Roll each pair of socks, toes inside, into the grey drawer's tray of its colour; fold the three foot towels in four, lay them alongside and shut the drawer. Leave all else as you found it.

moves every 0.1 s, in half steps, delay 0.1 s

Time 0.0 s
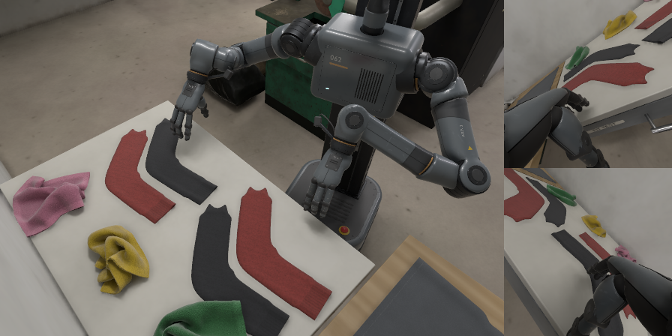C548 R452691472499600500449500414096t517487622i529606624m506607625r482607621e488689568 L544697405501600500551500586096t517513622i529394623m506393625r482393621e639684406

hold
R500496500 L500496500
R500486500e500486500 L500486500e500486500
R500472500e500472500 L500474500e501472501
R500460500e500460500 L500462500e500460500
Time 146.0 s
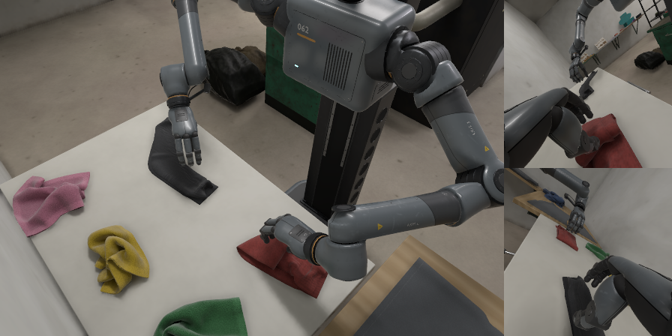C548 R455687435505597476521475405057t517510624i527583625m506584625r484584621e452600544 L516692366479595522567530432035t516479624i526427624m506427624r485427621e621648371

L483494517474500475500t500503500i500497500m500497500r500497500
L482494518474500475500
L483496520473500473500t501502500i500498500m500498500r500498500
L482496521472502475500t501503500i500498500m500498500r500498500
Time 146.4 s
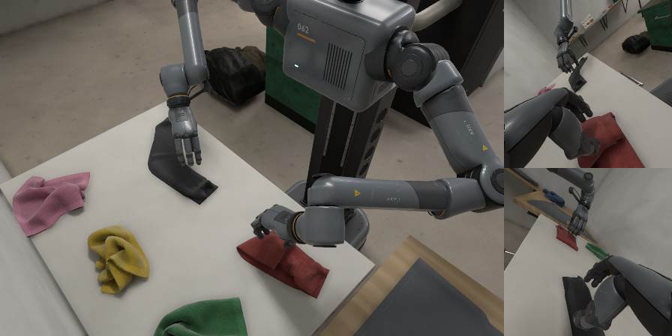C548 R455687435505597476521475405057t517510624i527583625m506584625r484584621e452600544 L513691368498600503570504429042t516482624i526424624m506424624r485424621e615643366

L480496520473502476500m500498500
L480498520476500476500t500502500i500498500m500498500r500498500
L482500518477500477500
L484498516479500482500
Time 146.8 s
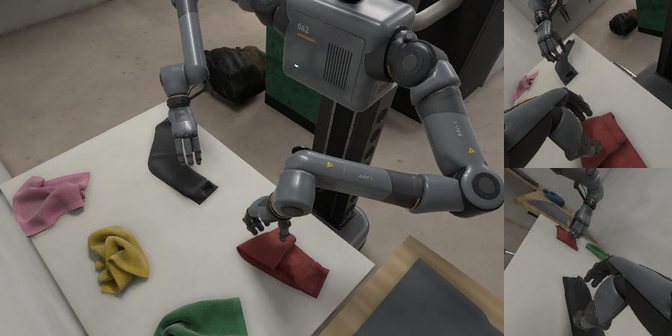C548 R455687435505597476521475405057t517510624i527583625m506584625r484584621e452600544 L510690372517597483567476430046t517485624i526422624m506422625r485422621e605642362

L489500514482500485500
L490500513486500486500
L493500507
hold
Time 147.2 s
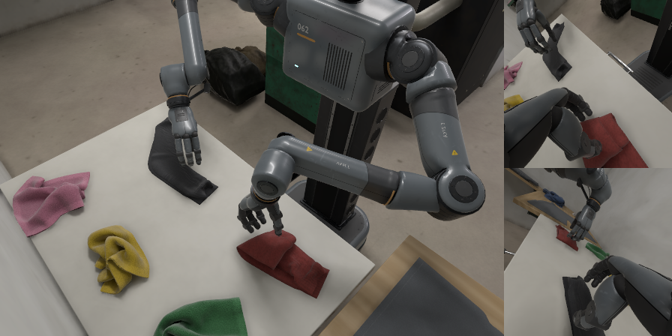C548 R455687435505597476521475405057t517510624i527583625m506584625r484584621e452600544 L508690375530591470563458435047t517485624i526421624m506421625r485421621e595642361

L501500499500500500500
hold
hold
hold
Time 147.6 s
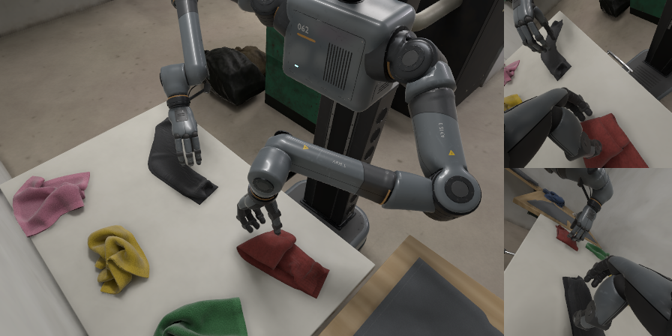C548 R455687435505597476521475405057t517510624i527583625m506584625r484584621e452600544 L507690375530590469563457435047t517485624i526421624m506421625r485421621e594642361

L500506500501504501500t500504500i500496500m500496500r500496500
L501512499504506504500t500503500i500498500m500498500r500498500
L503518497506508506500t500508500i501493500m500493500r499493500
L503520497506508506500t500502500i500498500m500498500r500498500
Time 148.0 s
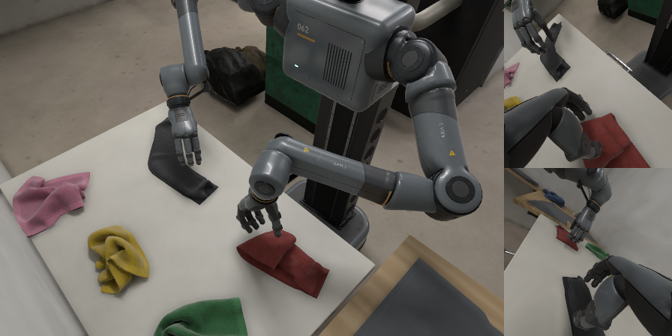C548 R455687435505597476521475405057t517510624i527583625m506584625r484584621e452600544 L507692374528591470561459432052t517488624i527419624m506419624r484419621e594642361

L503522497506508506500t500507500i501493500m500493500r499493500
L503522497506506506500t500502500i500498500m500498500r500498500
L501522499t500507500i501493500m500493500r499493500
L501522499503502503500t500502500i500498500m500498500r500498500
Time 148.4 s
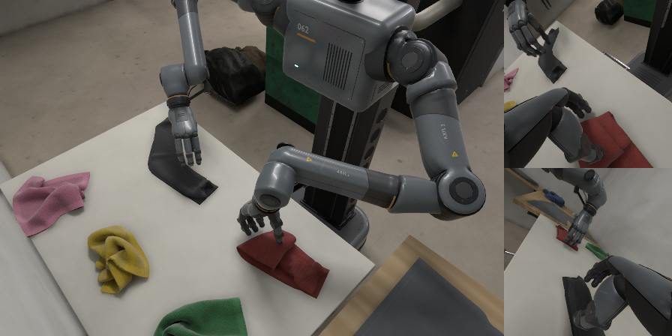C548 R455687435505597476521475405057t517510624i527583625m506584625r484584621e452600544 L508697374523594473559465428063t517493624i527413624m506413625r484413621e597644362

L501520499t500506500i501494500m500494500r499494500
L503516497501500501500
L501510499i500497500m500497500r500497500
hold
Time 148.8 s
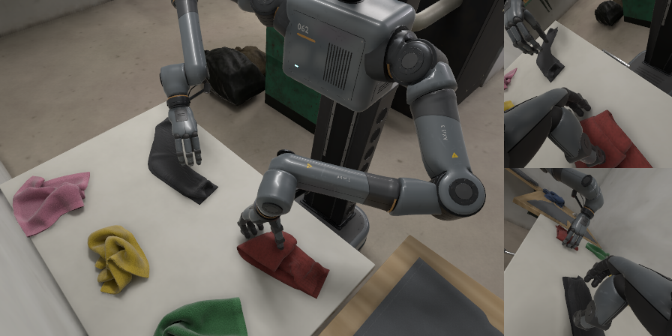C548 R455687435505597476521475405057t517510624i527583625m506584625r484584621e452600544 L508701373521594474559466427075t517499624i528407625m506407625r483407621e598645363

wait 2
L501500499499500499500t500497500i500502500m500502500r500503500
L503500497496500496500t500496500i500503500m500501500r501507500
L503500497493500496500t500492501i500506501m500503500
L503502497493500496500t500492501i500506501m500503500r500505500
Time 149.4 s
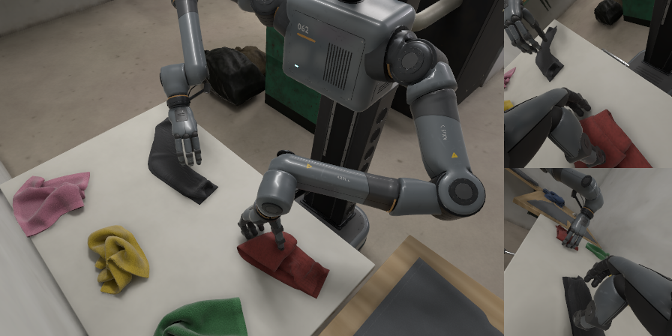C548 R455687435505597476521475405057t517510624i527583625m506584625r484584621e452600544 L508701373523594473559465427073t517498624i528409624m506408625r484410621e598645363

L504502496494500494500t500489500i499507500m500505500r500503500
L503502494493500493500
L503502494491500494500t500493499i500505500m500504500r500503500
L503502497493500496500t501492499i499507500m500506500r501507500
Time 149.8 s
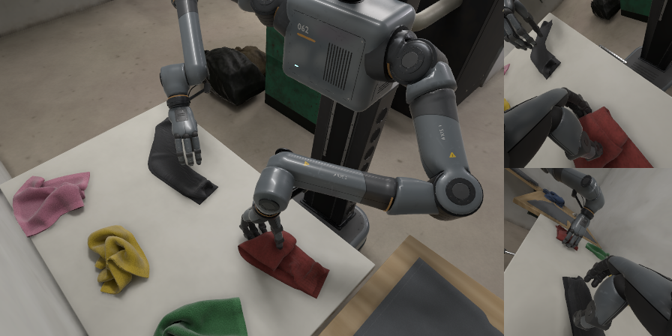C548 R455687435505597476521475405057t517510624i527583625m506584625r484584621e452600544 L509701372526591468557459429056t517487624i527417625m506413624r484415621e596645362

L503502497494498494500t501492499i499508500m500507500r501508500
L504502496494498494500t500492499i499508499m500507500r501508500
L504502496494500494500t500492499i499507499m500507500r501507500
L503500497494502494500t500493499i499507499m500507499r501507500
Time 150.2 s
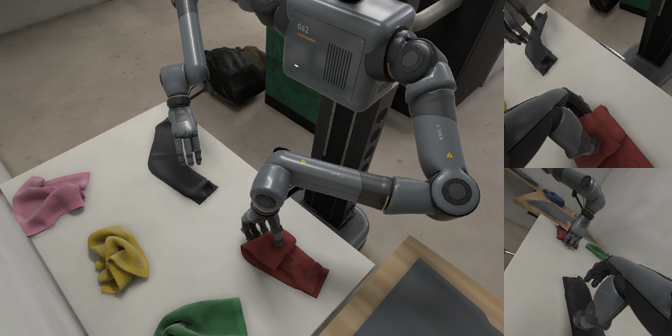C548 R455687435505597476521475405057t517510624i527583625m506584625r484584621e452600544 L510701371530588464556453432040t518479623i526425625m506420624r485423621e595644362

L503500497493500496500t500493499i500506499m500506499r501506500
L503500497493500496500t500494499i500505499m500506499r501506500
L501502499494500494500t500495499i500504500m500505500r500505500
L500502500496500496500t500495499i500504500m500504500r500504500
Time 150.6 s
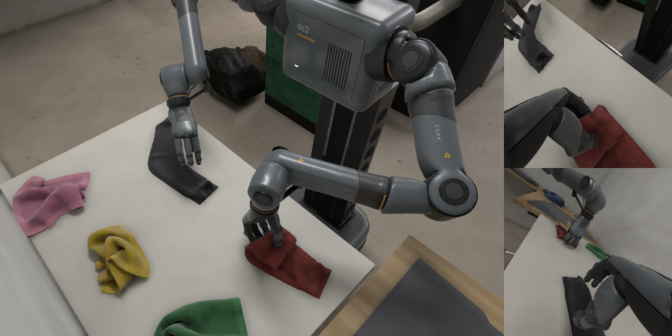C548 R455687435505597476521475405057t517510624i527583625m506584625r484584621e452600544 L511701370533585460554448434025t517471622i525432623m506428624r485430621e594644362

L500504500496500496500i500504500m500503500r500503500
L500504500493500496500t500495499i500504499m500503500r500504500
L500504500493500496500i500504500m500503500
L500502500496500496500m500503500r500503500
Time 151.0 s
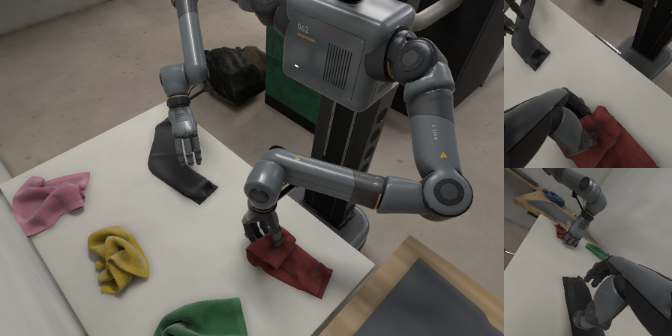C548 R455687435505597476521475405057t517510624i527583625m506584625r484584621e452600544 L511702370536582456552443436017t517468621i525436623m506432624r486435621e591644362

L500502500496500496500t500496500i500503500m500503500r500503500
L500504500496500496500t500495499i500504499r500503500
L500504500496500496500m500503500
L500504500494500494500t501495499i500504499m500503500r500503500
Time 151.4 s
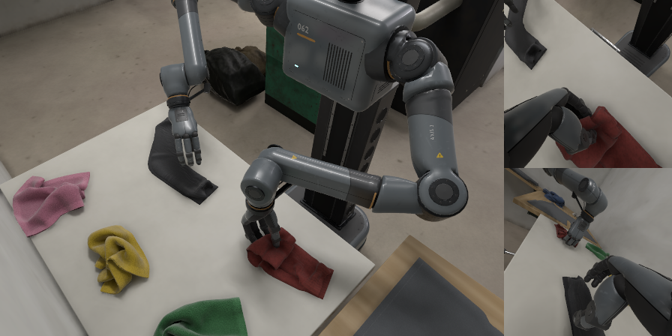C548 R455687435505597476521475405057t517510624i527583625m506584625r484584621e452600544 L511702370538580453550440438013t517466622i525438624m506435624r486438621e589644362

L501504499
Lt501494499i500504499
Lm500501500r500502500
Li500504499
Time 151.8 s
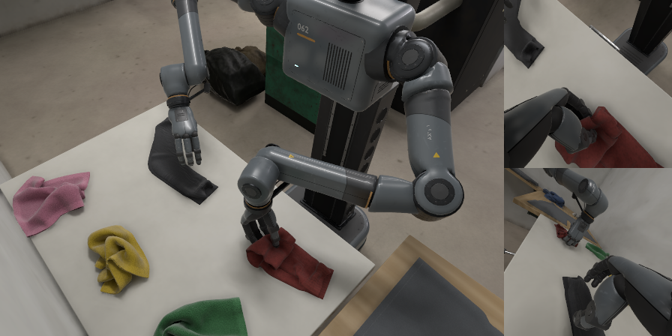C548 R455687435505597476521475405057t517510624i527583625m506584625r484584621e452600544 L511702370540578451549437440010t517466622i525439623m506438624r486441621e588645362

Lt500493498i500505499m500502499
hold
Lm500502500r500501499
L503502497
Lr500501500
Lt501492498i500505499r500502500
Lm500502499
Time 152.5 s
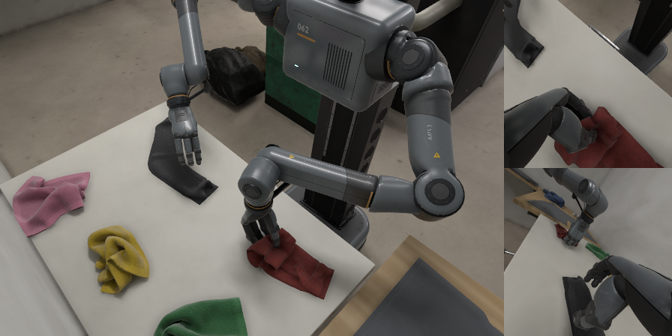C548 R455687435505597476521475405057t517510624i527583625m506584625r484584621e452600544 L511702370540578451549437440010t517466622i525440624m506439624r486442621e588645362

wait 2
Li500505499
hold
Lt501491498m500502500r500501500
Li500506498
Lm500503499r500502500
Lt501490497
hold
Lm500503499
hold
L501498499503500503500
L501494499506500506500
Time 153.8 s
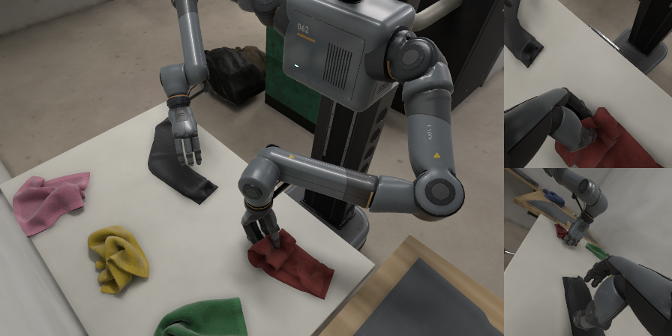C548 R455687435505597476521475405057t517510624i527583625m506584625r484584621e452600544 L511702370540578451549437440009t517465623i525441624m506440624r487444621e588645362

L503490497510498510500
L503486497514498511500
L504484496517498514500
L504484496518498515500
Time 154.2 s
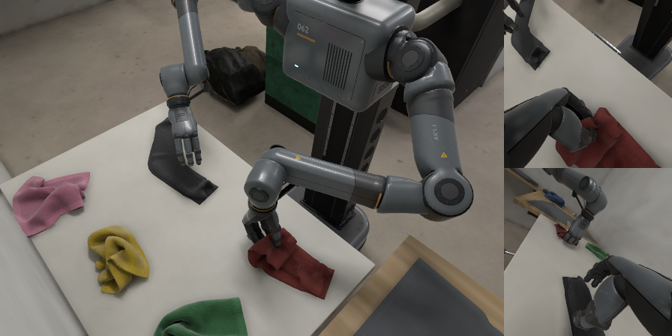C548 R455687435505597476521475405057t517510624i527583625m506584625r484584621e452600544 L511701370535583457553445436009t517465623i525441624m506440624r487444621e592644361

L506484497520498517500
L506484494521496518500
L507486493521496518500
L507488493521496518500
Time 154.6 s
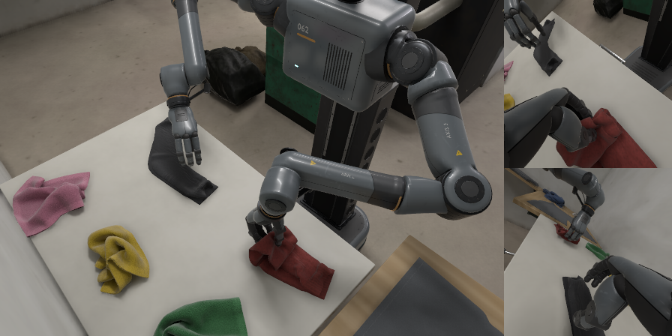C548 R455687435505597476521475405057t517510624i527583625m506584625r484584621e452600544 L512697369525592471561462430008t517465623i525441624m506440624r487444621e601643362

L508488494523496520500
L511488491523496520500
L516490487524494521500
L517492486526492523500
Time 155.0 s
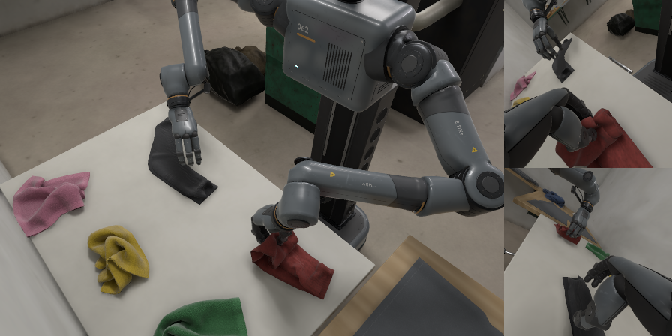C548 R455687435505597476521475405057t517510624i527583625m506584625r484584621e452600544 L513695368511599487567483428008t517465623i525441624m506440624r487444621e610642364

L518492484526492525500
L518492484524492524500
L518494484523492523500
L518498487521492524500
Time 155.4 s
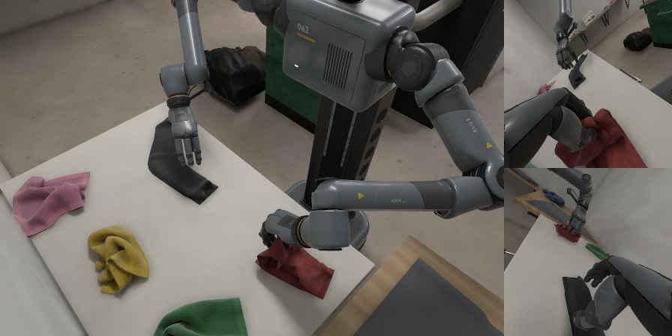C548 R455687435505597476521475405057t517510624i527583625m506584625r484584621e452600544 L516693366494600506572509431008t517465623i525441624m506440624r487444621e620642368

L518500487520492523500e530508521
L518502487518494521500
L520506486518494521500
L520510489518494521500
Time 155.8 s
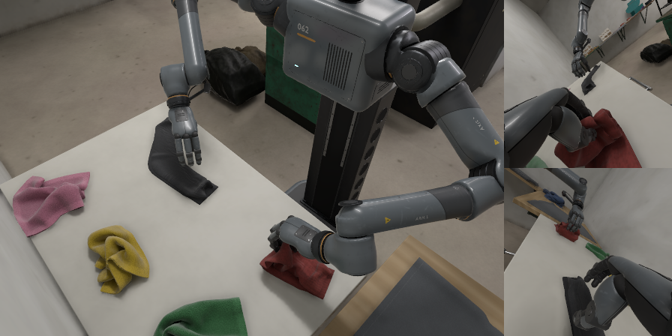C548 R455687435505597476521475405057t517510624i527583625m506584625r484584621e452600544 L520692363476595520572531438008t517465623i525441624m506440624r487444621e626644372

L521512487518494521500
L521512487517494520500
L520512489516494521500
L518514490514494520500
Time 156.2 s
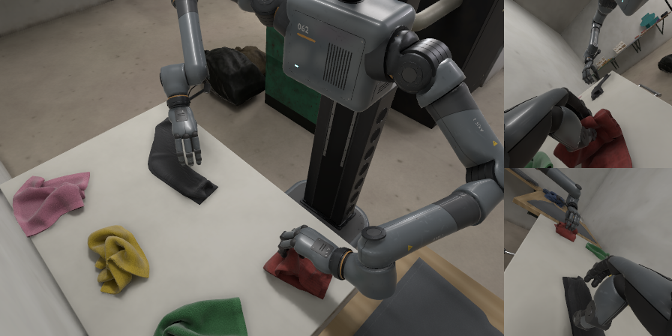C548 R455687435505597476521475405057t517510624i527583625m506584625r484584621e452600544 L524694361460586531568551447008t517464623i525441624m506440624r487444621e629650378

L518514490514496517500
L516514490511496514500
L513512493509496511500
L510510496507498510500
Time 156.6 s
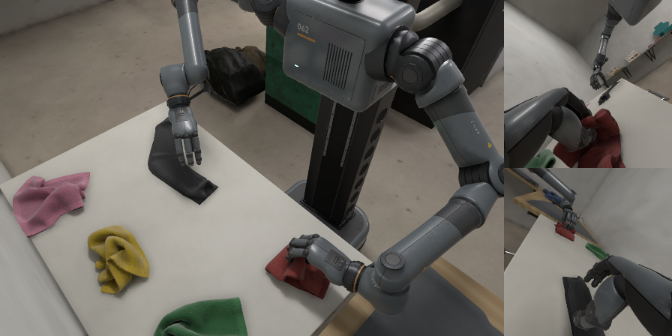C548 R455687435505597476521475405057t517510624i527583625m506584625r484584621e452600544 L527697359448577537562564456008t517464623i525441624m506440624r487444621e630656383

L506506494504498507500
L501502499
hold
hold
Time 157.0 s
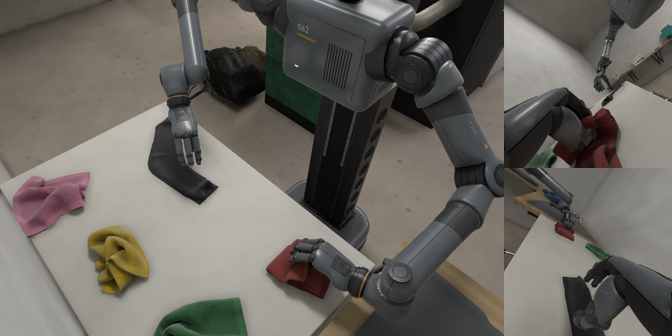C548 R455687435505597476521475405057t517510624i527583625m506584625r484584621e452600544 L528698358443572539559569459008t517464623i525441624m506440624r487444621e629658385

hold
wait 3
L500498500499500499500
L501496499497500494500
L501496499496500493500t501494499i500504499m500502500r500499500
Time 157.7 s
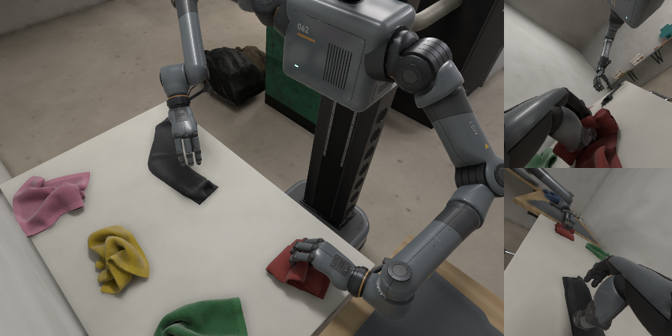C548 R455687435505597476521475405057t517510624i527583625m506584625r484584621e452600544 L528698358444573538560568458008t517464623i525441624m506440624r487444621e629658385

L501496501497500494500t500501500i500499500m500499500r500495500
L503496500496500496500t500507501i501494500m500495500r499491499
L501496499496500496500t500505501i500497500m500498500r499494499
L501496499497500494500t500510501i501492500m500493500r499491500e506486491
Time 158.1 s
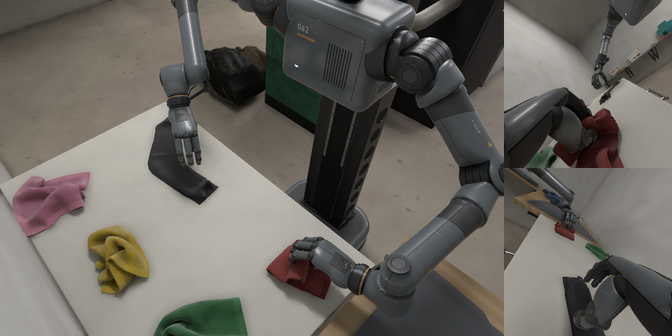C548 R455687435505597476521475405057t517510624i527583625m506584625r484584621e452600544 L529697358447577536563564456015t517469623i525437624m506437625r486438621e631656384

L500498500497500494500t500508500
L500498500t500505500
L500498500
Lt500499500
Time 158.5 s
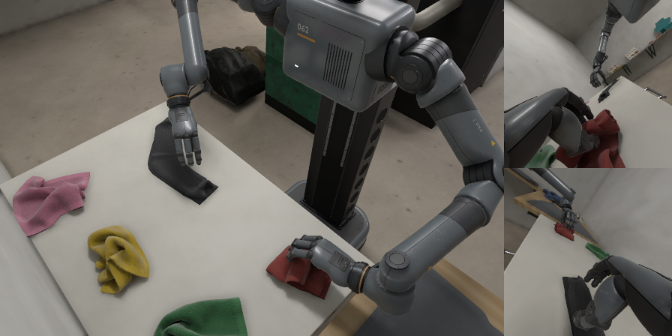C548 R455687435505597476521475405057t517510624i527583625m506584625r484584621e452600544 L529697358449579535565561455029t517476624i526431625m506431625r485431621e631654383

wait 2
L501488499497500494500t500502500i500498500m500498500r500497500
L501476499491500489500
L503470500489500486500t500505500i500495500m500495500r499494500
L501472501487500482500t500502500i500498500m500498500r500498500
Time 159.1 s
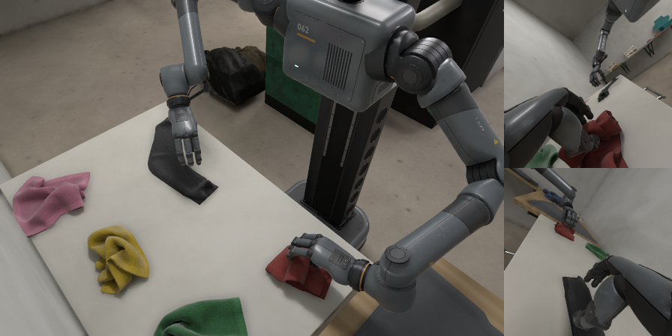C548 R455687435505597476521475405057t517510624i527583625m506584625r484584621e452600544 L529694357453582533567557453031t517477624i526429625m506429625r485429621e633651382

L499478501487500479500t500505500i500495500m500495500r500496500
L496486501486500480500t500502500i500499500m500499500r500499500
L493492504484500479500t500505500i500496500m500496500r500496500
L492494509484500476500t500502500i500499500m500499500r500498500e497456475
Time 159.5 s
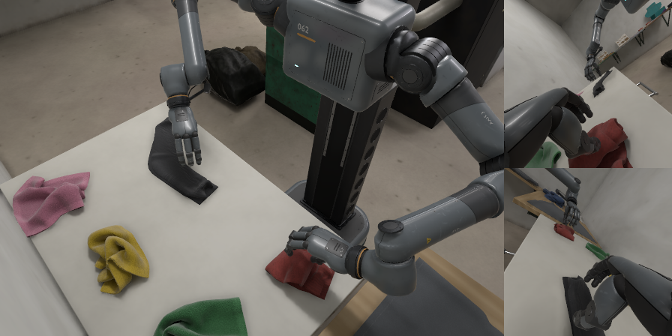C548 R455687435505597476521475405057t517510624i527583625m506584625r484584621e452600544 L529690357465591524575542449040t517481624i526425625m506425625r485425621e635643378

L489492509482500473500t500504500i500496500m500496500r500496500
L487494510480500472500t500501500i500499500m500498500r500499500
L486494511480500472500t500504500i500496500m500496500r500496500
L483496511480500472500t500502500i500498500m500498500r500498500
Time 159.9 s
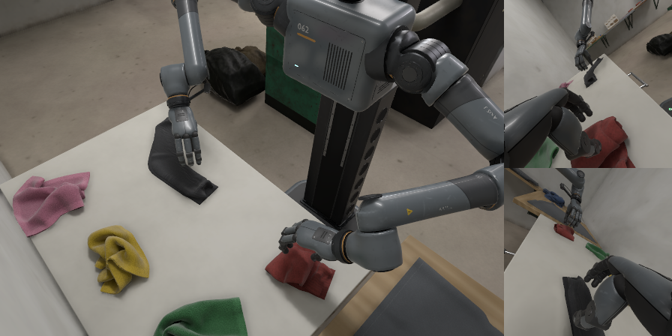C548 R455687435505597476521475405057t517510624i527583625m506584625r484584621e452600544 L528689359484598511581519444046t517484624i526422625m506422625r485422621e633634372

L483496511479500470500t500504500i500496500m500497500r500496500
L482496513479500470500t500502500i500498500r500498500
L482496513480500472500t500503500i500497500m500497500r500498500
L482498513480500472500r500498500
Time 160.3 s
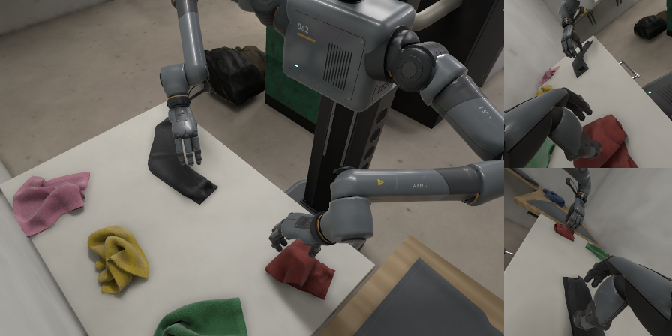C548 R455687435505597476521475405057t517510624i527583625m506584625r484584621e452600544 L525688360507600496582492443052t517487624i527419625m506419625r484419621e626631366

L483500511482500473500t500502500
L483500511482500476500t500502500i500499500m500499500r500498500
L486498511484500479500i500499500m500499500
L487498510486500480500
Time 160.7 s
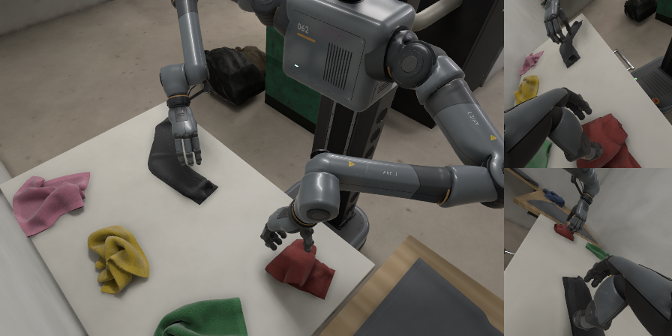C548 R455687435505597476521475405057t517510624i527583625m506584625r484584621e452600544 L522688362527595482578468446056t517490624i527417625m506417625r484417621e615633362

L489500509489500483500
L490502507491500486500
L493502504494500492500
hold
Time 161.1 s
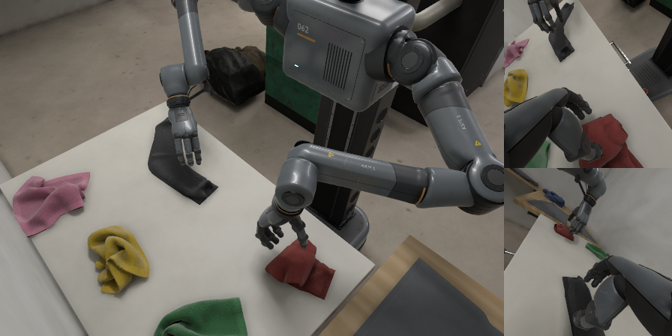C548 R455687435505597476521475405057t517510624i527583625m506584625r484584621e452600544 L520688364539588473573453450057t516490624i527417625m506416625r484416621e606635360

hold
hold
hold
L506506494504502507500t500503500i500497500m500497500r500497500
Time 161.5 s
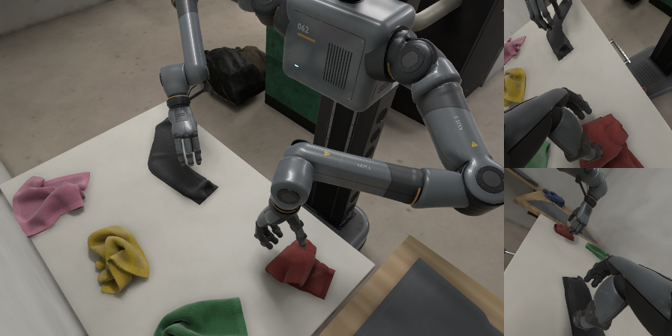C548 R455687435505597476521475405057t517510624i527583625m506584625r484584621e452600544 L519688364540588473572452450058t516490624i527417625m506416625r484416621e605635359

L508514489509504511500
L511522483510504516500t500508500i501492500m500492500r499492500
L511526480511504517500t500503500i500497500m500497500r500497500
L511528483511504517500t500507500i501493500m500493500r499494500
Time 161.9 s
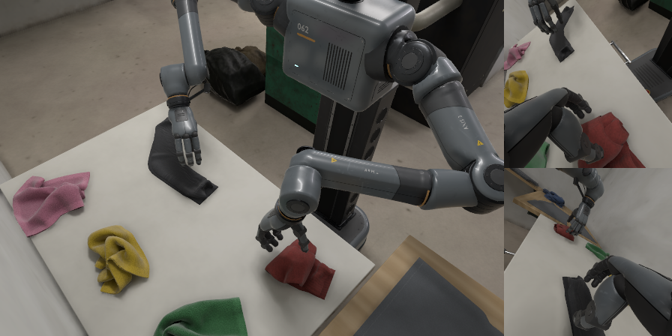C548 R455687435505597476521475405057t517510624i527583625m506584625r484584621e452600544 L521691362533591476574460446064t516494624i527413625m506413625r484412621e610635361

L508528489510504516500t500503500i500497500m500497500r500497500
L507528493507502510500t500506500i501495500m500494500r499495500
L504526496506502506500i500497500
L501524499504500504500r500497500
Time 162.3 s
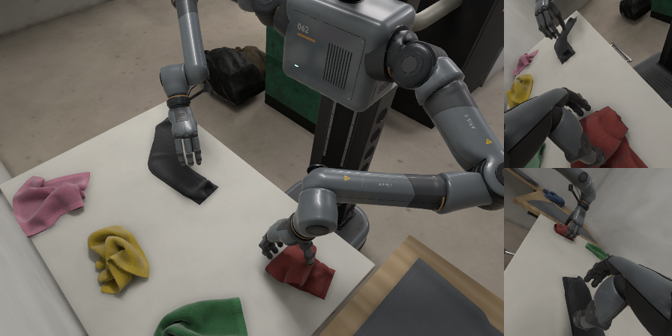C548 R455687435505597476521475405057t517510624i527583625m506584625r484584621e452600544 L522697359522596482576472442077t516500624i528407625m506407625r483407621e616636363

L500520500
hold
hold
L500500500
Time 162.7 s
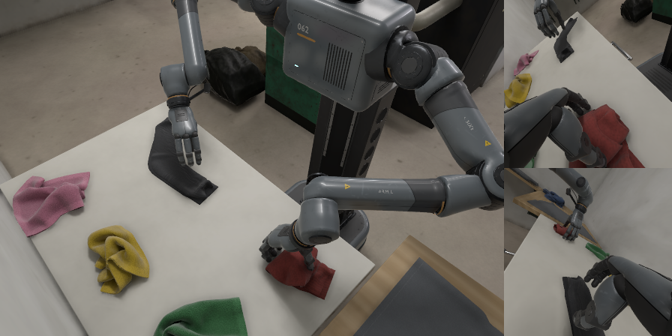C548 R455687435505597476521475405057t517510624i527583625m506584625r484584621e452600544 L522701359520597484577474442082t516503624i528405625m506404625r483404621e616637364

hold
hold
L500500500499500499500t501499500i500502500m500502500r500502500
L500500500497500497500i500501500m500501500r501506500
L500500500496500496500t501495501i500503501m500502500
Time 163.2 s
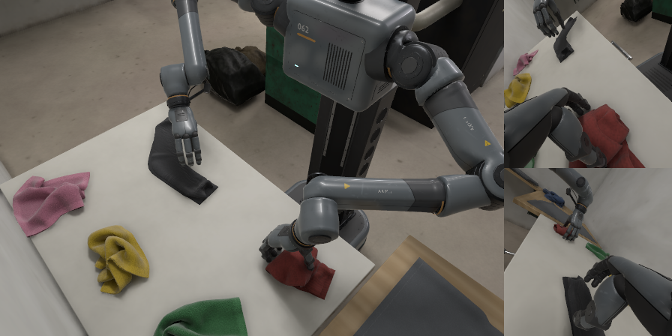C548 R455687435505597476521475405057t517510624i527583625m506584625r484584621e452600544 L522701359521596484577473442081t517502624i528406625m506405625r483405621e616637364

L501500499497500494500t500493501i500504501m500502500r500505500
L501502499497500494500t500490501i500506501m500503500
L501502499496500496500i500505500
L503504500494500494500t500495500i500504500m500502500
